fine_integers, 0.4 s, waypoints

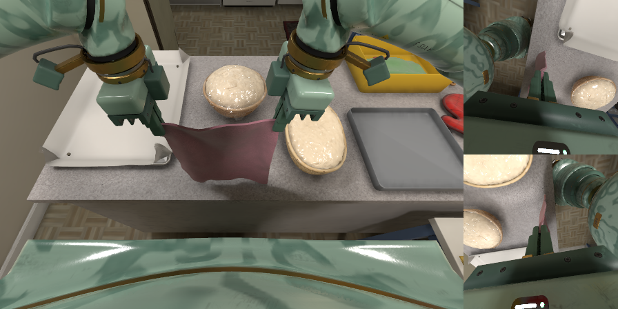R 336 -86 262, 0 11 -99, -100 -4 0, 3. L 327 135 262, -1 -4 -100, 100 4 -1, 3. Base. Head 0 60. Camera 105 1 547, 50 0 -87, 0 -100 0
33635,-8614,26220,-22089,21180,1204,278,32677,13492,26175,21615,22490,-544,281,0,0,0,17,10485

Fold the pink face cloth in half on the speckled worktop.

33872,-8649,25688,-22097,21190,1236,148,32889,13515,25633,22244,23153,935,127,0,0,1,13,10485
